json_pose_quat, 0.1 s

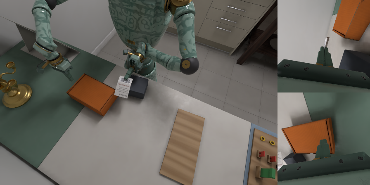R 583 -145 144, 7 24 -97, -1 -97 -24, 0. L 439 131 158, 99 -1 -15, -15 0 -99, 0. Base. Camera 801 389 803, -42 -21 -88, -46 89 1
{"right": {"position": [0.583, -0.145, 0.144], "rotation": [0.123, -0.992, 0.010, -0.035], "gripper": 0.000}, "left": {"position": [0.439, 0.131, 0.158], "rotation": [0.458, -0.534, 0.538, -0.464], "gripper": 0.000}, "base": [0.000, 0.000, 0.000]}

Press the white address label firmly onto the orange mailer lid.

{"right": {"position": [0.582, -0.145, 0.145]}, "base": [0.009, 0.000, 0.000]}
